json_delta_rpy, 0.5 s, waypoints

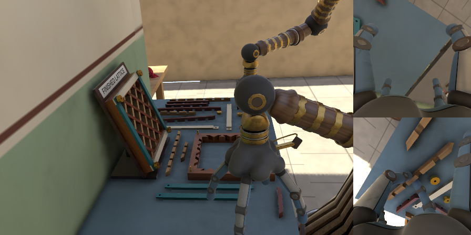R 435 -336 22, 0 0 -100, 100 -8 0, 6, tips 0 -13 178, 137 0 165, 0 13 178, -144 0 158. L 479 561 170, 0 0 -100, -94 34 0, 195, tips 0 110 179, 110 0 179, 0 -110 179, -110 0 179. Base. Camera 527 1216 713, 16 -89 -42, -99 -14 -9

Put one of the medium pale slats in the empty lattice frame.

{"right": {"position": {"x": -0.1, "y": 0.9, "z": 19.5}, "grip": 0.00, "thumb": {"thumb_x": 0.0, "thumb_y": 12.3, "thumb_z": -7.4}, "index": {"index_x": 4.8, "index_y": 0.0, "index_z": -4.3}, "middle": {"middle_x": 0.0, "middle_y": -19.4, "middle_z": -12.3}, "ring": {"ring_x": -0.5, "ring_y": 0.0, "ring_z": -0.5}}, "left": {"position": {"x": -0.1, "y": -0.1, "z": 0.1}}}
